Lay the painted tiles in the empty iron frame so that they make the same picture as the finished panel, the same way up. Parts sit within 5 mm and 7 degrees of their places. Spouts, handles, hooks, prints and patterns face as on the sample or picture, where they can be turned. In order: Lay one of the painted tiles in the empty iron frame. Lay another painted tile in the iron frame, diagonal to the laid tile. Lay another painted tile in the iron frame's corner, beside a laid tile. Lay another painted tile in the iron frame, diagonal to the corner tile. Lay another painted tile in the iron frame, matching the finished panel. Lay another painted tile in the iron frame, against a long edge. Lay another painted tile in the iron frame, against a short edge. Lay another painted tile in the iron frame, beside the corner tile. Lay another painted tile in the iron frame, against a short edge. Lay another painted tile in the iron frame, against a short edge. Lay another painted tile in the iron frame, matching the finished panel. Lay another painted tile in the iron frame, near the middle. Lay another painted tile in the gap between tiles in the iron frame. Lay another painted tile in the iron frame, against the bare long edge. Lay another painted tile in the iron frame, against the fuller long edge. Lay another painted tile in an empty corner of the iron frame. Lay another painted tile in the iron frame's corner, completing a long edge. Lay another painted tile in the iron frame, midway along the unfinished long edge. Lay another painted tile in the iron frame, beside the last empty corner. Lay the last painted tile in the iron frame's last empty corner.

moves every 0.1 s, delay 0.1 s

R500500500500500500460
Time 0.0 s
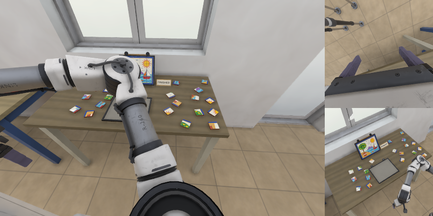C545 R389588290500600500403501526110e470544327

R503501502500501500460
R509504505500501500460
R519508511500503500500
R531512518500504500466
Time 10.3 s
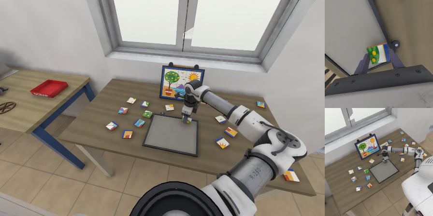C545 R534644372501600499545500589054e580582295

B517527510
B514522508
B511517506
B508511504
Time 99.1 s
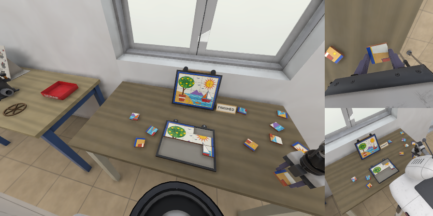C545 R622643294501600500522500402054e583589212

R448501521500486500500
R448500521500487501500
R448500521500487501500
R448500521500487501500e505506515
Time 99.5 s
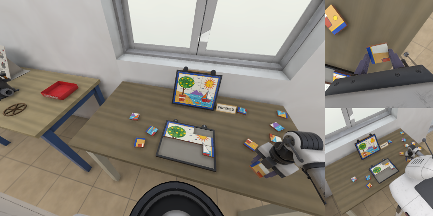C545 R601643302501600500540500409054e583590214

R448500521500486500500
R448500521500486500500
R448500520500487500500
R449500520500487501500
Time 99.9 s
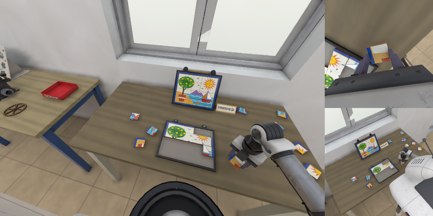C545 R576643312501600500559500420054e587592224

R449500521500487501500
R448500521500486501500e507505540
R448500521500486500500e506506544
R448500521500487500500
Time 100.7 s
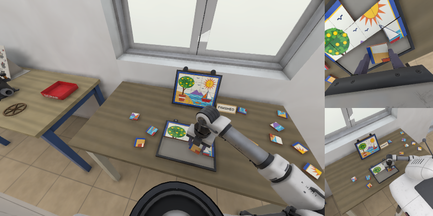C545 R533643329500600500586500448054e590593262

R448506521501487500500e485508557
R450508520501487501500
R454509518500488501500
R464509514500491500500
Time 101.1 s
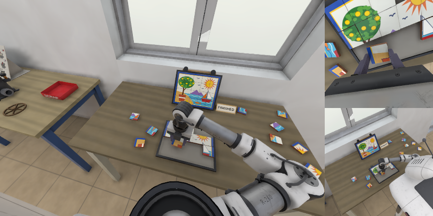C545 R513646337500600500594500465054e583596285

R474507510500494500500
R486505506500496500500
R495503503
R499502501
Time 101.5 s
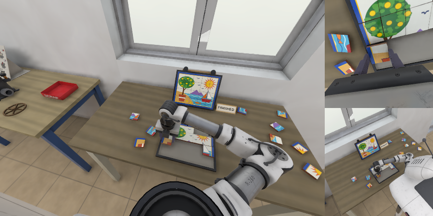C545 R503649341501600500596499474054e579596293

hold
hold
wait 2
R501502499
R501504498500499500500
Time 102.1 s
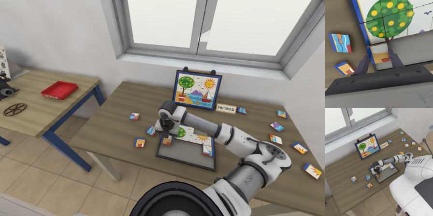C545 R503650341501600500596499474054e579596293

R500505498
R500505499
R501504501
R502503502
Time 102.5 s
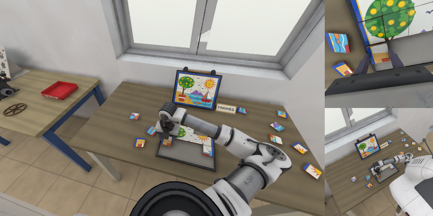C545 R503652341501600500597499474054e579597292

R501503501
R500504500
R499504500
R499503500500500500512
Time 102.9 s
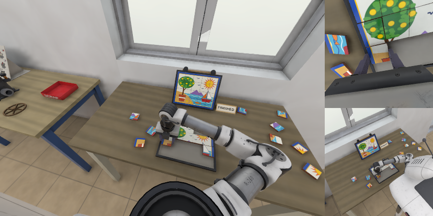C545 R504653341500600500597499474054e579598292

R499502500
hold
hold
hold
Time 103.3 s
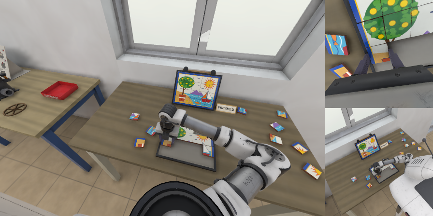C545 R503654341500600500597499474054e579598292

hold
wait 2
R500494500
R499488501
R495484504
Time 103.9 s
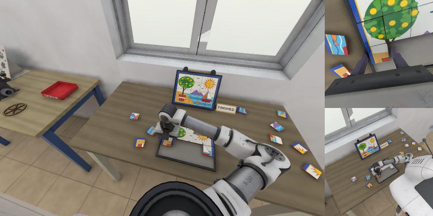C545 R503652341500600500597499474066e579597292

R489484509
R480487518
R471491527500499500500e477499535
R465496532
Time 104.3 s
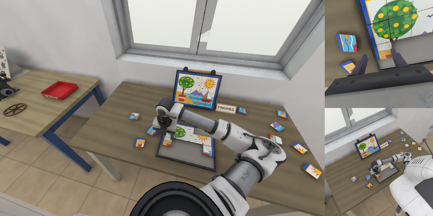C545 R499647345501600500597499474066e575595299

R462498534
R461499535501499500500
R461500535
R461501534501499501500
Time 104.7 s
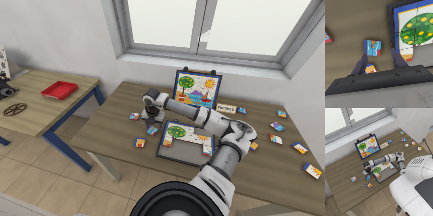C545 R482646361501600500597499476066e558593319

R462502534
R462504535500499500500
R462505535500498500500
R463506533
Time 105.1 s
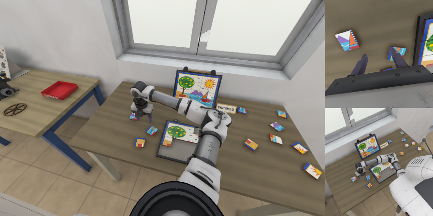C545 R468647373500600499597499477066e545592327

R466507531e459503516
R473507525
R481507517
R491505510
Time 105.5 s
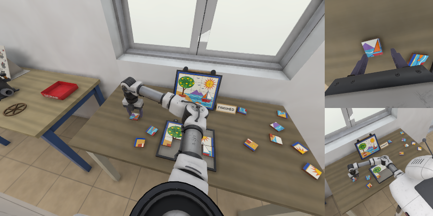C545 R453650386500600499598499478066e526592335

R497503504
R499502501501499500500
hold
R500500500
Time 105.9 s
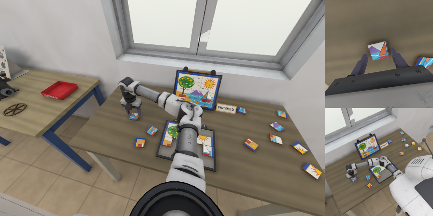C545 R451651388500600500598500479066e524593336

hold
hold
R500504500
R501507500
R501509500
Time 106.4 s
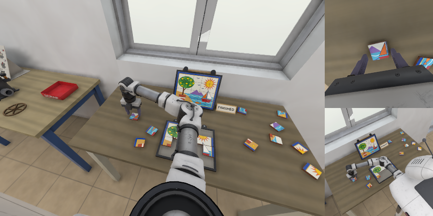C545 R451651388500600500598500479066e524593336

R500509500
R500507500
R500504500
R500502501
